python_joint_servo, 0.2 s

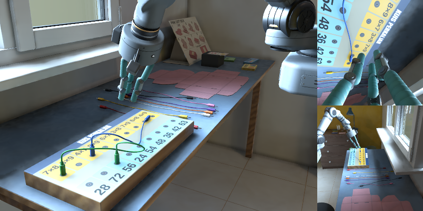R joints -51 -3 38 97 -54 57 89, 512 375 168, 41 -23 -88, 41 91 -5, 24. Torso joints 725. Camera 58 1030 430, 45 -82 -35, -88 -48 0
arm.servo_j([-0.891, -0.055, 0.663, 1.687, -0.937, 0.994, 1.554])
arm.gripper.move(0.024)
torso.move(0.725)

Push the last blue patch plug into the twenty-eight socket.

arm.servo_j([-0.879, -0.082, 0.724, 1.622, -0.967, 1.105, 1.178])
